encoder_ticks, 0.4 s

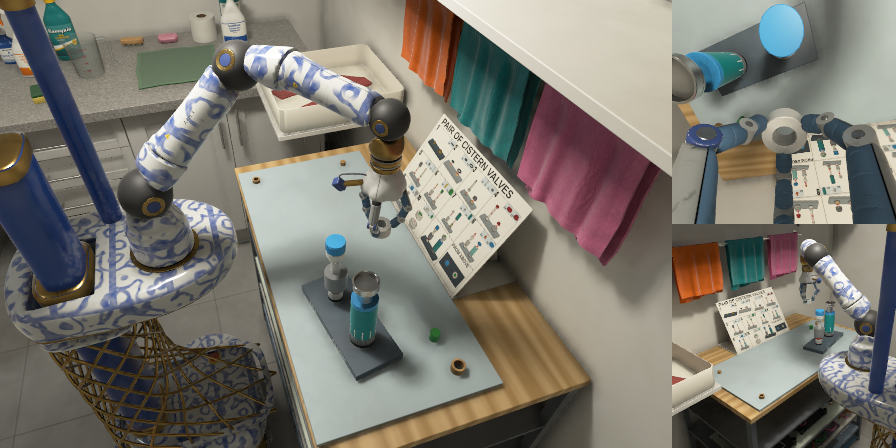R joints -15 42 -65 81 38 80 -99, 520 -208 1107, 0 -1 -100, 66 75 -1, 40, tips 0 -28 146, 24 14 146, -24 14 146. Torso joints 585. Base. Camera 195 -873 1815, 23 68 -70, 95 -32 0
1877,2526,1308,2975,2475,2956,922,40,0,-28,146,24,14,146,-24,14,146,585,0,0,2048

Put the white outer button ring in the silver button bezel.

2025,2543,1319,2898,2480,3000,829,25,0,-15,142,8,6,139,-7,4,139,585,0,0,2048
